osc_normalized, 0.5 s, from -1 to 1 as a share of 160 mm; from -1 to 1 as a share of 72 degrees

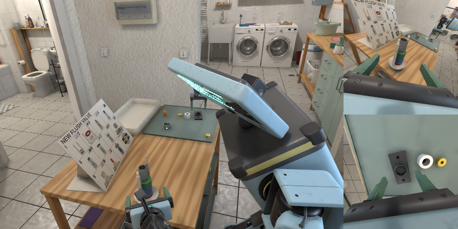R 257 -739 866, 1 0 -100, 100 -2 1, 76. L 468 114 978, 28 -91 -30, -95 -30 2, 110. Base. Camera 327 641 1553, 7 -88 -47, -100 -5 -6

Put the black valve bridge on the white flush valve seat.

[0.017, 0.033, -0.201, 0.000, 0.000, 0.004, -0.23, 0.000, 0.000, 0.000, 0.000, 0.000, 0.000, -1.00, 0.000, 0.000, 0.000]
